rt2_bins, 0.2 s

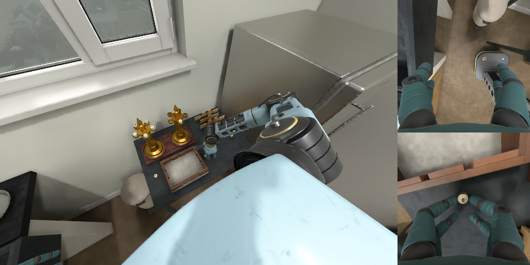R 326 -338 24, 0 0 -100, 89 -45 0, 20, tips 18 -19 131, 19 18 131, -19 19 131, -19 -18 131. L 338 393 210, 0 0 -100, 0 -100 0, 112, tips 19 66 131, 19 -66 131, -19 -66 131, -19 66 131. Base. Head -43 55. Camera 105 -49 765, 42 -39 -82, -68 -73 0

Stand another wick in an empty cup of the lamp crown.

0 128 128 127 128 129 128 226 128 131 128 128 126 128 128 126 128 128 130 128 128 128 128 128 128 128 0 128 128 128 128 128 128 128 128 128 128 128 128 128 128 128 128 128
